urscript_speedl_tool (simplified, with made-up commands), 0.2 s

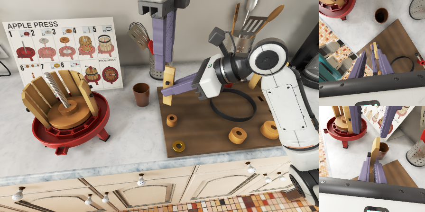R 26 301 354, -72 61 33, 42 1 91, 11. L 12 195 346, 0 100 0, 42 0 91, 36. Base. Head 1 46. Camera 456, 0 72 69, 100 0 0

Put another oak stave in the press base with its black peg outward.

right: speedl(in_tool([0.025, -0.034, 0.024, 0.08, -0.02, -0.07]), a=5)
right: rq_move(255)
left: speedl(in_tool([-0.017, 0.024, 0.000, 0.04, 0.01, -0.13]), a=5)
left: rq_move(184)
set_base([0.000, 0.000, 0.00])
set_head([0.00, 0.00])
